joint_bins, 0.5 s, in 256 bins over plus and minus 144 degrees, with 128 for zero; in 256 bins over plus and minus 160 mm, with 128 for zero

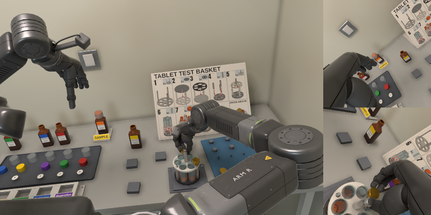R joints 104 63 -111 97 97 -42 -5, 520 -295 107, 0 0 -100, 81 59 0, 17, tips 14 31 124, 24 63 125, 6 62 125, -9 41 58, -21 41 52. L joints 112 11 -64 92 73 -113 74, 437 -12 407, 0 0 -100, -100 0 0, 96, tips 15 12 123, 21 -106 124, 4 -106 125, -13 -107 122, -28 -104 102. Torso joints 304. Base. Camera -198 -300 721, 85 8 -51, 2 -99 -11

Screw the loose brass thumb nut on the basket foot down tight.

124 127 133 122 140 123 106 56 125 118 130 129 134 129 128 133 129 128 128 128 128 128 128 128 128 128 128 128 128 128 255 128 128 128 128 128 128 128 128 128 128 128 128 128 128 128 128 128 128 128
